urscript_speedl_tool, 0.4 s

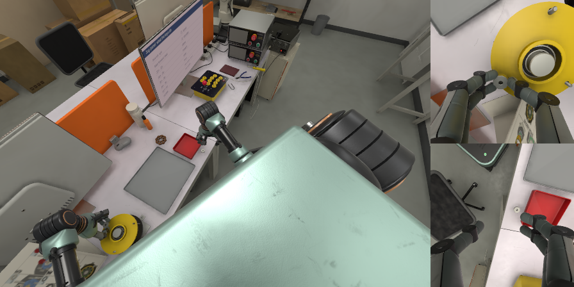R -29 688 396, 0 100 0, -98 0 20, 58, tips 0 -38 145, 12 37 146, -12 37 147. L -469 747 20, -2 100 3, 55 3 -84, 14, tips 0 16 145, 12 -15 146, -12 -16 146. Base. Camera 886, 0 87 49, 100 0 0

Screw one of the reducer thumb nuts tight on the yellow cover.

speedl(in_tool([0.000, 0.000, 0.000, 0.00, 0.00, 0.00]), a=5) # right
rq_move(137) # right
set_thumb([0.000, 0.000, 0.000]) # right
set_index([0.000, 0.000, 0.000]) # right
set_middle([0.000, 0.000, 0.000]) # right
speedl(in_tool([-0.006, -0.001, 0.001, 0.00, 0.07, 2.14]), a=5) # left
rq_move(255) # left
set_thumb([0.000, 0.000, 0.000]) # left
set_index([0.000, 0.000, 0.000]) # left
set_middle([0.000, 0.000, 0.000]) # left
set_base([0.000, 0.000, 0.000])
